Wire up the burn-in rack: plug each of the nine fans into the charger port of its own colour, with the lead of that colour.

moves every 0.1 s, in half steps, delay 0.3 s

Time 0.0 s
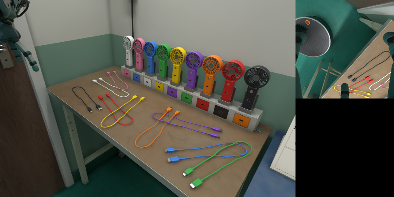C530 R378563411500600500564500577148t500416653i573542653m427542653e410504361

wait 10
Rt500506500i495497500m505497500
Rt500512500i490494500m510494500
Ri490494500m510494500
Rt500509500i491495500m509495500
Rt500506500i491495500m509495500
Rt500505500i491495500m509495500
Rt500505500i491495500m509495500
Rt500507500i491495500m509495500
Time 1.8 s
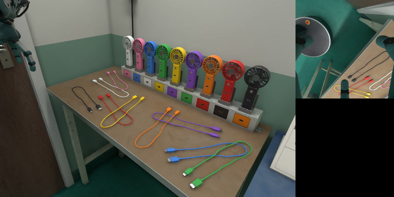C530 R378563411500600500564500577124t500429653i561535653m439535653e410504361

Rt500508500i490495500m510495500
Rt500508500i490494500m510494500
Rt500508500i490494500m510494500
Rt500508499i490494495m510494495
Rt500508499i490494490m510494490
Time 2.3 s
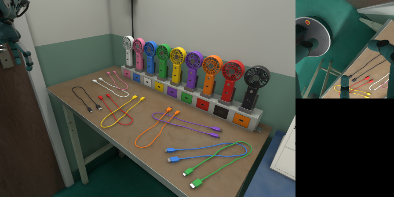C530 R378563411500600500564500577096t500439653i547527653m453527653e410504361

Rt500508500i490494486m510494486
Rt500511496i490494488m510494488
Rt500512492i490494492m510494492
Rt500511489i491495497m509495497
Rt500512488i491495499m509495499
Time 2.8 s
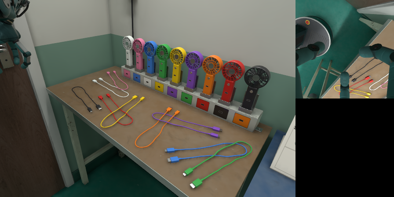C530 R378563411500600500564500577063t500452652i531518642m469518642e410504361

Rt500511492i490494500m510494500
Rt500509495i495497500m505497500
Rt500506499i495497500m505497500
Rt500505500i498499500m502499500
Rt500504500
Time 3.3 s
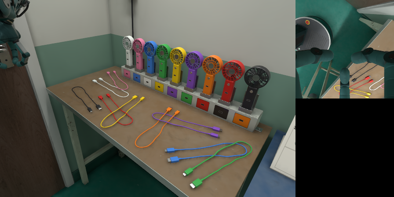C530 R378563411500600500564500577029t500471637i517510637m483510637e410504361

Rt500507500
hold
Rt500506500
Rt500501498i497498498m503498498
Rt500503497i494497496m506497496
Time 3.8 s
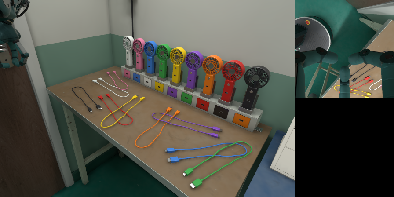C530 R378563411500600500564500577019t500479637i514508637m486508637e410504361

Rt500501500i501500500m499500500
Ri502501501m498501501
hold
hold
hold
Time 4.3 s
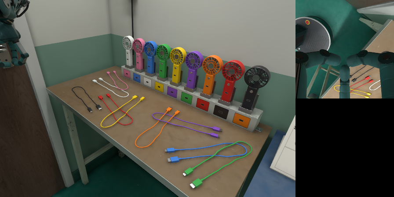C530 R378563411500600500564500577012t500484635i512507635m488507635e410504361

hold
R504500502
R517506506503502501500
R543516510507502500500
R572528514513502499500
R603536515518504499500
R631542510521504497500
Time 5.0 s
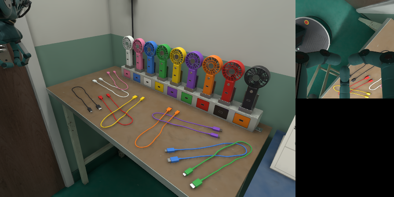C530 R380563412500600501564499576015t500484637i514508636m486508636e411504361

R652544500524504493500
R666544483525504491500
R674542462525504488500
R673536440523504484500
R666530419520502479500
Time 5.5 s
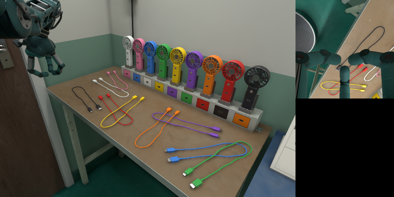C530 R417575414504598521567482572015t500484637i514508636m486508636e427515348

R649524403518500478500
R631516390513500479500
R609508384508500477500
R584502385504500479500
R563498392501500481500
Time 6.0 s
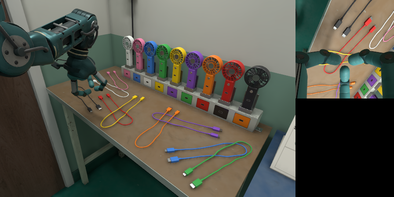C530 R455581396516592537564462567015t500484637i514508636m486508636e435523327

R546496407498500485500
R529494426497500488500
R516494447498500492500
R508496470497502495500
R505500488
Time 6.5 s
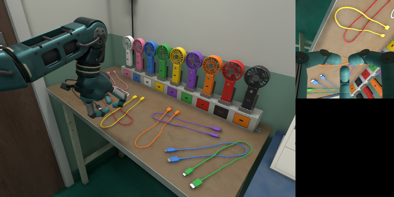C530 R474581367530587539556451566015t500484637i514508636m486508636e426526305

hold
hold
hold
E498498
E486484
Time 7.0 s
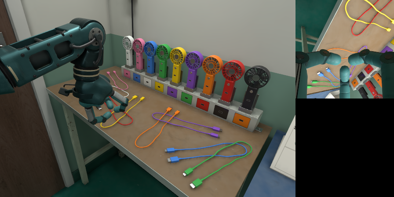C530 R475581363532587538556450567015t500484637i514508636m486508636e425526302

E469464
E457450
E461454
hold
hold
hold
